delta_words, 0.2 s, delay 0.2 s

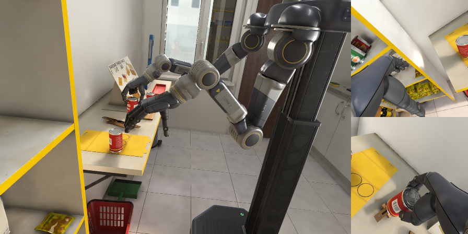R -176 366 1003, -10 99 -2, -99 -10 -10, 46, tips 16 16 125, 24 78 126, 6 78 125, -10 43 56, -22 42 51. L -58 303 594, -18 98 -2, 98 18 10, 96, tips 15 12 123, 21 -106 124, 4 -106 125, -13 -107 122, -28 -104 102. Camera 1348, 3 39 92, 100 -9 0

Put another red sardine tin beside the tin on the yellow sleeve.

R left 21 down 23 near 91 ccw 3 close 15t501518497i499491499m500492498r500500500l501499501 L right 0
